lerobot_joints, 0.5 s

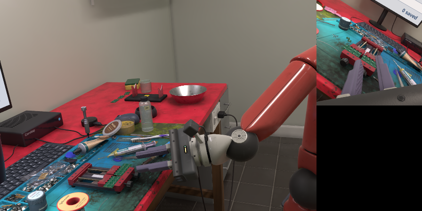R joints -45 -13 9 133 68 -40 87, 424 292 50, 95 28 -15, 31 -71 64, 23. Torso joints 167. Camera 101 863 402, 40 -86 -32, -91 -39 -10
{"j1.pos": -45.3, "j2.pos": -12.6, "j3.pos": 9.2, "j4.pos": 132.6, "j5.pos": 67.9, "j6.pos": -40.2, "j7.pos": 87.2, "grip.pos": 21, "t1.pos": 167.2}

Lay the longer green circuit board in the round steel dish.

{"j1.pos": -48.2, "j2.pos": -16.5, "j3.pos": -14.8, "j4.pos": 123.8, "j5.pos": 36.2, "j6.pos": 10.5, "j7.pos": 92.2, "grip.pos": 23, "t1.pos": 167.3}
